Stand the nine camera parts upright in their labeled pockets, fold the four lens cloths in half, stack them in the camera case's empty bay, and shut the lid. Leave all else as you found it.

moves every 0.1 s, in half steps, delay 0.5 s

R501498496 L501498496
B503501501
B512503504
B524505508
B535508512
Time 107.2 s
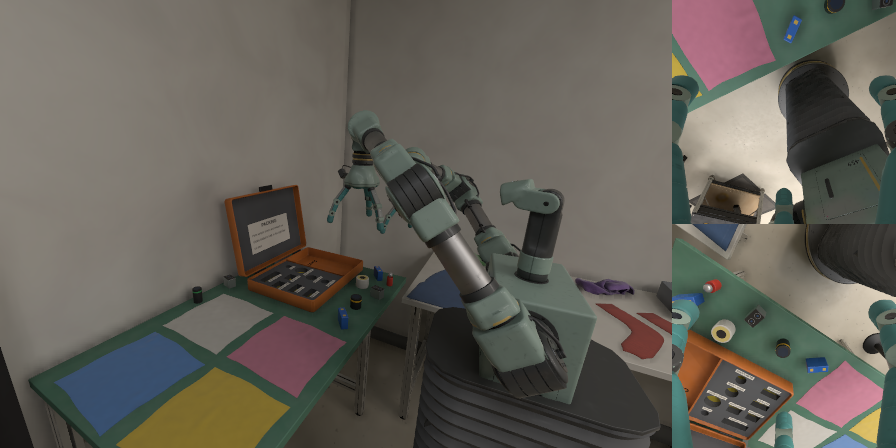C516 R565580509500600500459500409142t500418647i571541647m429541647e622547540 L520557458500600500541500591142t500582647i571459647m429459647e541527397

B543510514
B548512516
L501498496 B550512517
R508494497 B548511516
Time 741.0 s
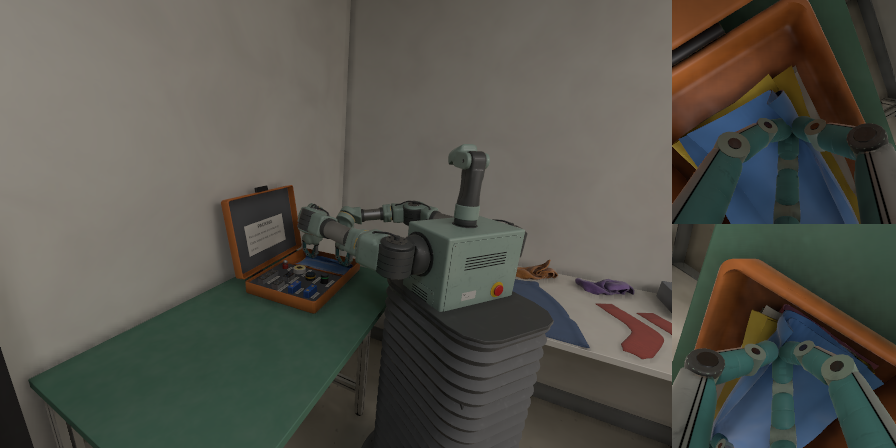C516 R517644578500599517456515412000t500486645i506501647m496501647e586576557 L477644599495596527544478587002t500516644i504501647m494501647e484575513

R497472486496500502500 L495474485494500500500
R497474486496500502500 L495474485494498500500
R498476485496500502500 L495474482493500502500
R497476483497500503500 L497476483
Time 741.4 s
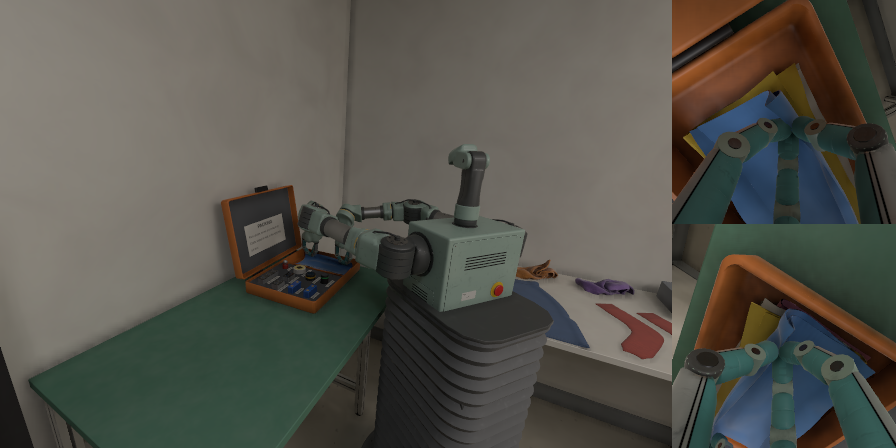C516 R516641577500599516456514411000t500486645i506501647m496501647e586575557 L476641598495597525544480588002t500516644i504501647m494501647e484573513

R497476483497500503500 L497476483496500502500
R495476482497500503500 L495478482496500502500
R495476482 L495478482496500502500
R495478482496502502500 L495478482496502502500
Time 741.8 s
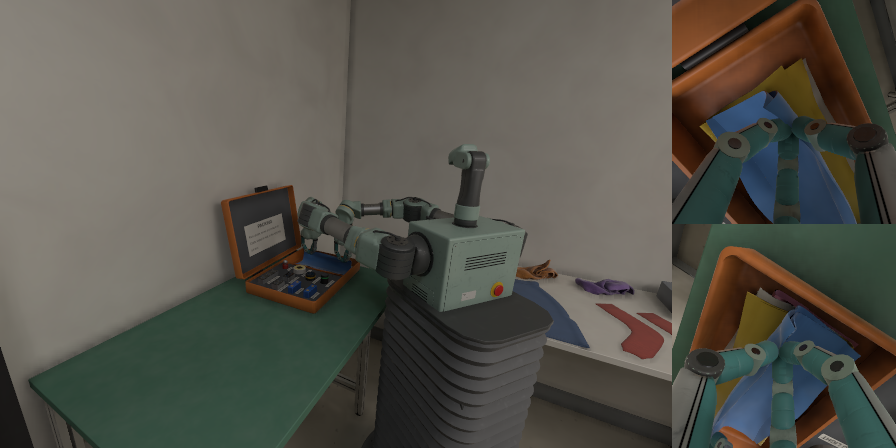C516 R515637575499599513456511411000t500486645i506501647m496501647e585572556 L475637596495598521544483588002t500516644i504501647m494501647e485570513

R495478482 L495476482496502502500
R495478482 L495478482496502502500
R494478480497500503500 L495478482496500502500
R494478480 L494478483496500502500
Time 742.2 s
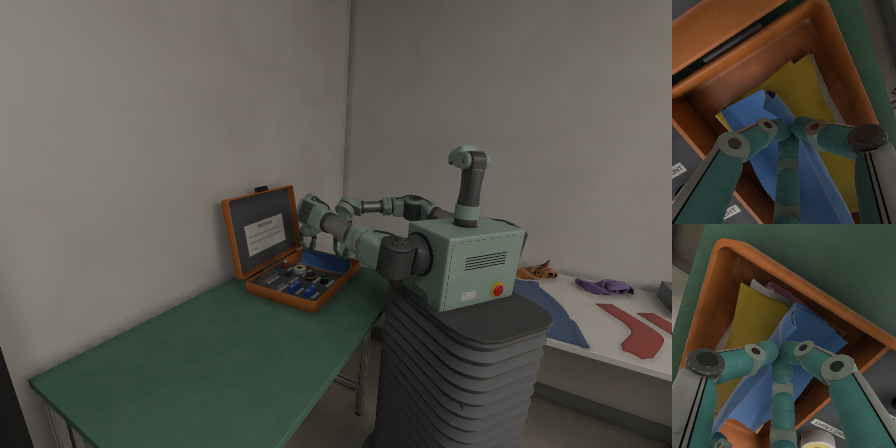C516 R513633573498599511456509411000t500486645i506501647m496501647e585570556 L473634593494598518544486589002t500516644i504501647m494501647e484568512

R494478480497500503500 L495478482494500500500
R495476482 L497478483494502500500
R495476482496502502500 L497480483496502502500
R495478482 L495478485496502502500
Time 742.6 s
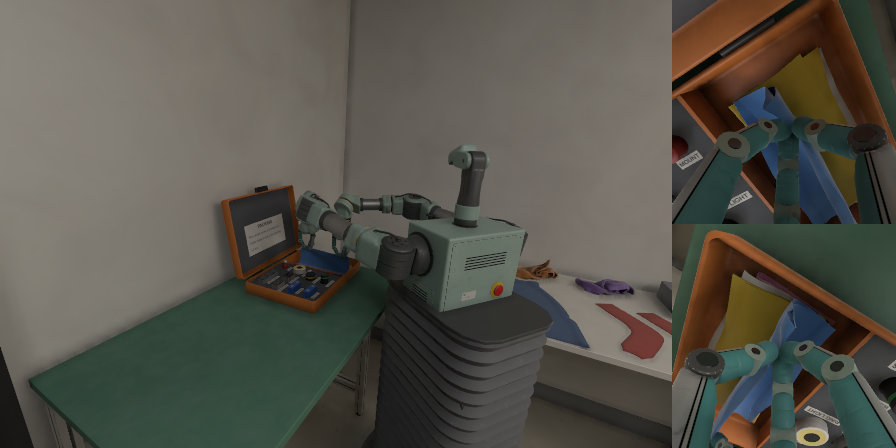C516 R512630570497600509455507411000t500486645i506501647m496501647e584568554 L472630591494599516545489589002t500516644i504501647m494501647e483565511

R496478480 L495478485496502502500
R495478479499502501500 L497478483496502502500
R494478480497502503500 L497480483494500503500
R494478480 L497480483494500503500
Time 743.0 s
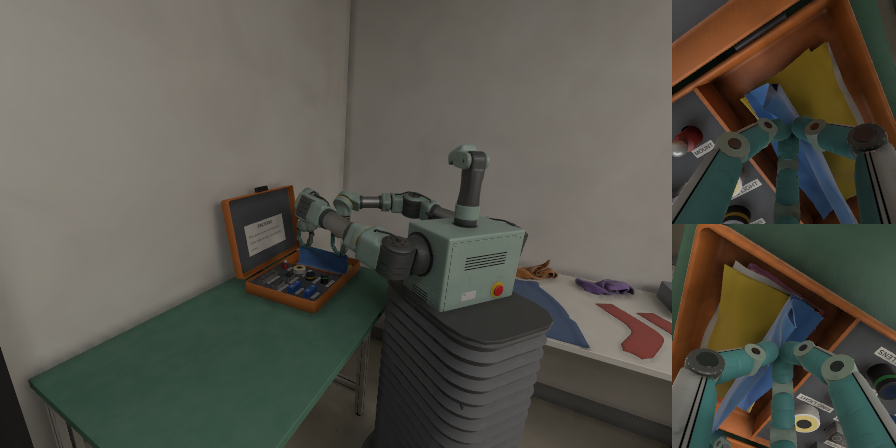C516 R510627567496600508455505411000t500486645i506501647m496501647e583567553 L470627588493599513545491589002t500516644i504501647m494501647e483563510

R495478482496502502500 L497478483493500502500
R495478482 L497478486494502500500
R495478482 L498480485496502502500
R495480482499502501500 L497482486496502502500
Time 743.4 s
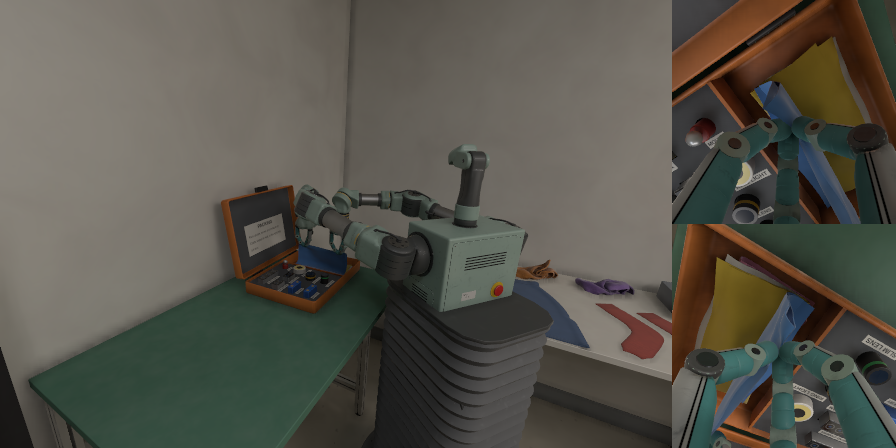C516 R509624564496600507455504411000t500486645i506501647m496501647e582565552 L469625586493599511546493589002t500516644i504501647m494501647e482561509

R497480483 L498482485
R500484486499502501500 L498482487499502501500
R500486489499502501500 L501484490499502501500
R501490493 L501488493499502501500
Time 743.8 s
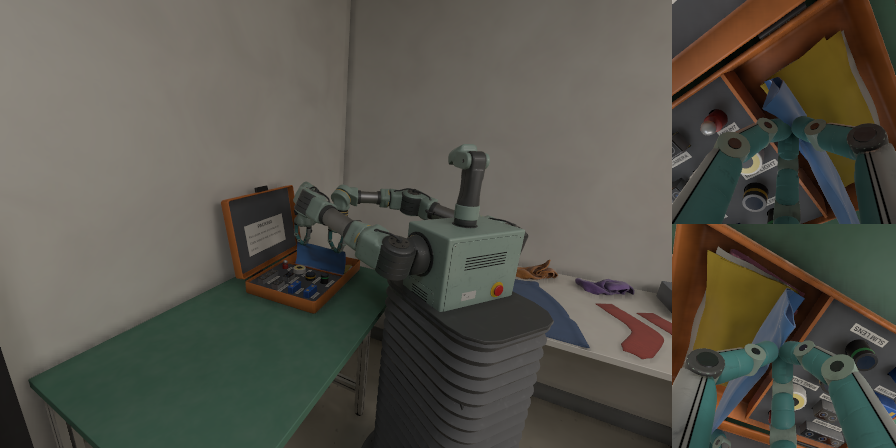C516 R507620561495600505453502412000t500486645i506501647m496501647e581563550 L468621583492599507546497589002t500516644i504501647m494501647e483558509

R501492493 L503492494
hold
hold
hold
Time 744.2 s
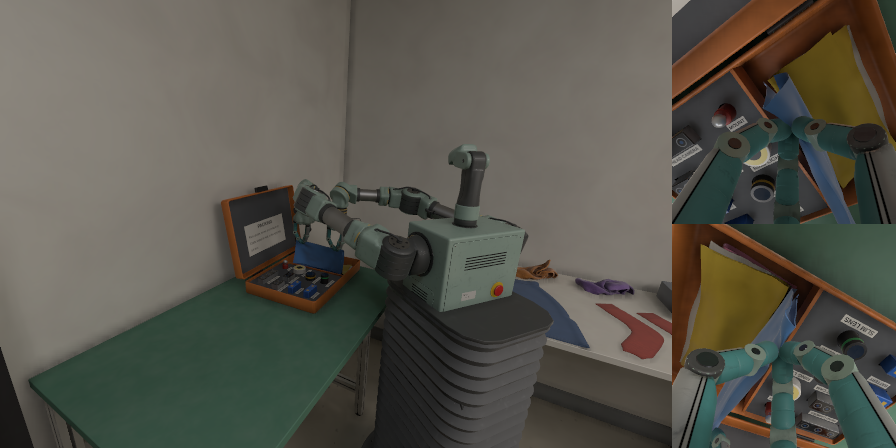C516 R505617558494600504452501412000t500486645i506500647m496501647e580561548 L467619582491599506547499588002t500516644i504501647m494501647e483557508

hold
hold
hold
hold
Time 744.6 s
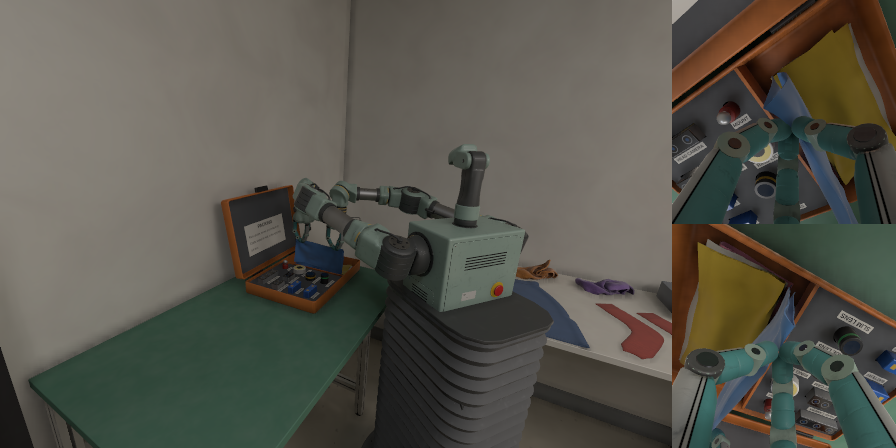C516 R505616557494600503452500412000t500486645i506500647m496501647e579561548 L466617581491599505548500588002t500516644i504501647m494501647e483556507

hold
hold
hold
hold
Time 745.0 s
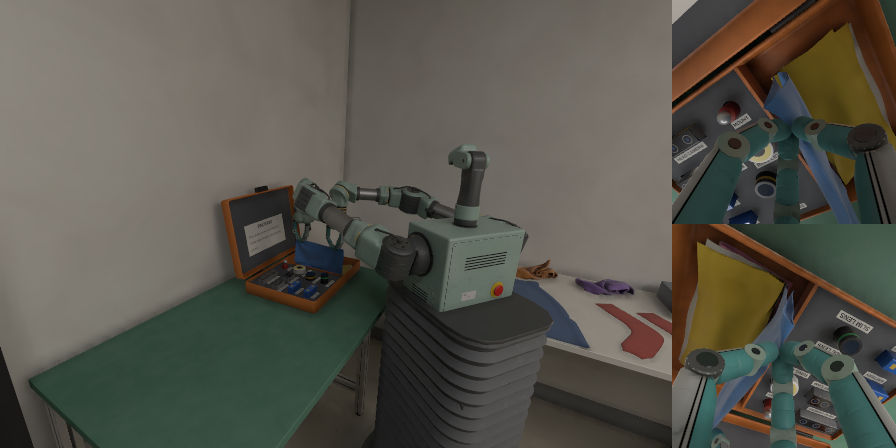C516 R505616557494600503452500412000t500486645i506500647m496501647e579561548 L466617581491599505548500588002t500516644i504501647m494501647e483556507

R506496500
R506494500 L503496497
R506492500
R506490500
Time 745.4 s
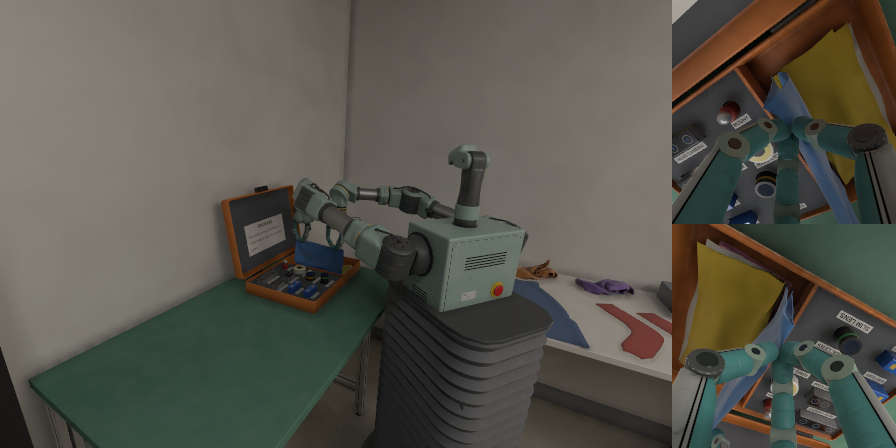C516 R505616557494600503452500412000t500486645i506500647m496501647e579561548 L466617581491599505548500588002t500516644i504501647m494501647e483556507

R506488500 L504494496
R504488501
R506486503500498500500 L504494496
R506486503 L504494496500498500500
R507486501
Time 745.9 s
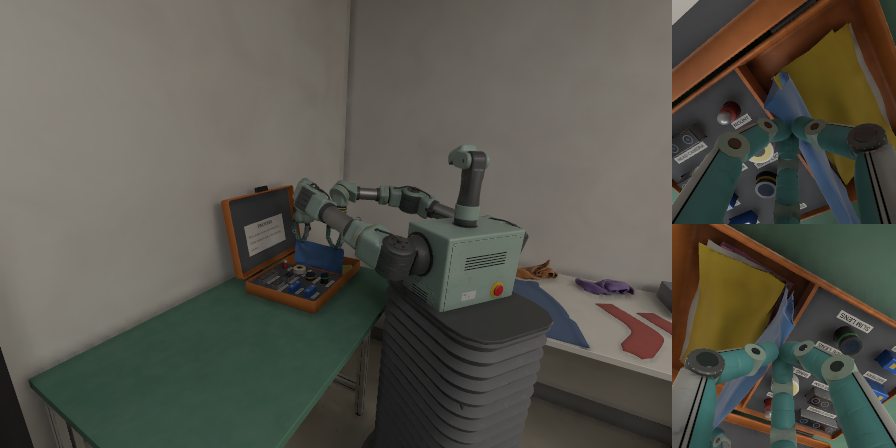C516 R505616558494600503452500412000t500486645i506500647m496501647e579561548 L466617581491599505548500588002t500516644i504501647m494501647e483556507

R507486501 L501492496
R507488504500498500500 L503494497500498500500
R507490504 L503494497
R509496505500496500500 L506496497500498500500
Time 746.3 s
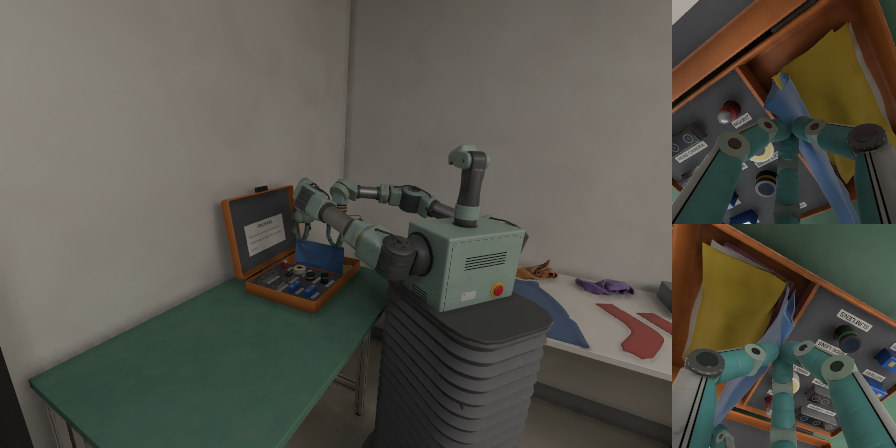C516 R505614558494600503452500412000t500486645i506500647m496501647e579560548 L466617581491599505548500588002t500516644i504501647m494501647e482555507

R509502505 L504496498500498500500
R509506505 L504496498500496500500
R509508505500498500500
R509506505
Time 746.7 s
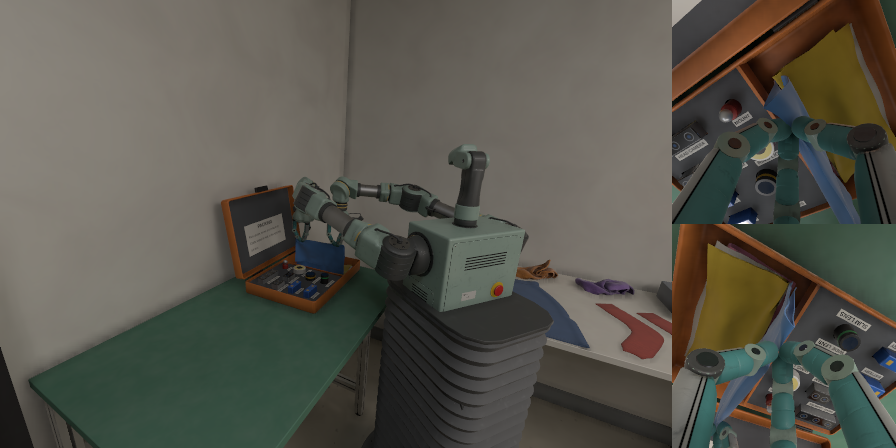C516 R506612559494600503453500412000t500486645i506500647m496501647e579558547 L466617580491599505547500588002t500516644i504501647m494501647e482555507

R507506504501498501500 L504498498501498501500
R509504503501498501500
R507504501
R507502501500498500500 L504496498500498500500
